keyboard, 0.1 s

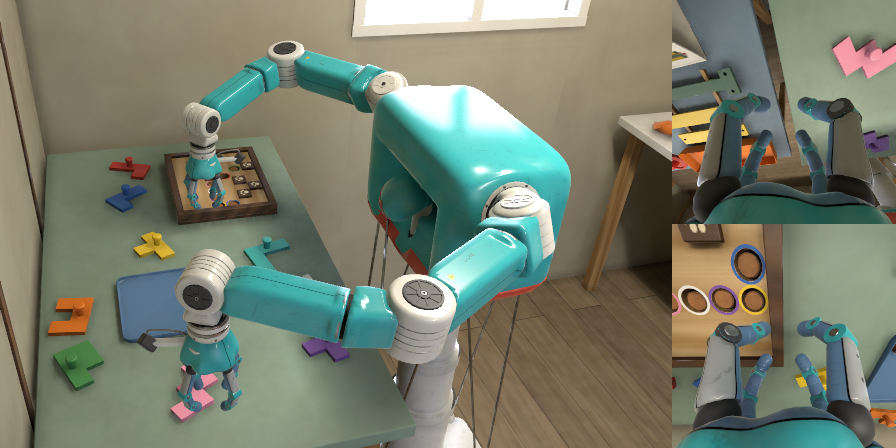R -267 923 1474, 0 100 0, -47 0 -88, 44, tips 0 -28 123, 28 0 123, 0 29 123, -29 0 123. L -141 816 749, 0 100 -1, -78 1 63, 45, tips 0 29 123, 29 0 123, 0 -29 123, -29 0 123. Base. Camera 993, 3 55 83, 100 -6 0

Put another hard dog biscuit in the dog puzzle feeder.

R> d5 s29 L> x1
